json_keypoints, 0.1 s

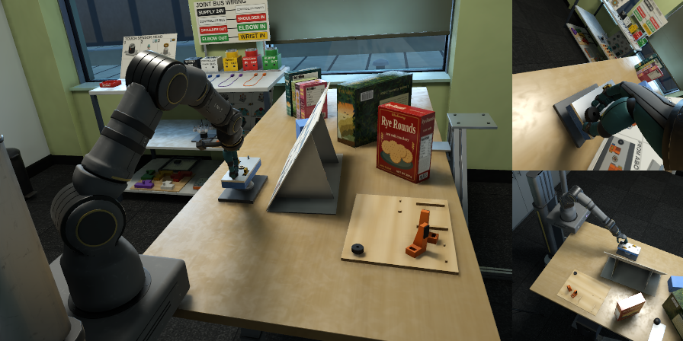R 570 -63 96, -2 -2 -100, 96 29 -3, 31, tips 12 18 104, 20 61 105, 5 61 105. Base. Camera -431 -480 586, 86 30 -41, 29 -95 -9
{"arm": {"points": [572.9, -60.1, 215.8, 545.8, -70.2, 96.6, 594.5, -55.2, 95.1], "thumb": [12.3, 17.5, 104.5], "index": [19.8, 61.0, 105.5], "middle": [4.9, 61.1, 105.4]}, "base": [0.0, 0.0, 0.000]}

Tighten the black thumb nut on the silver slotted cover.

{"arm": {"points": [571.2, -63.9, 217.9, 555.7, -84.9, 98.0, 586.3, -44.0, 97.8], "index": [19.8, 61.1, 105.4], "middle": [4.9, 61.4, 105.4]}}
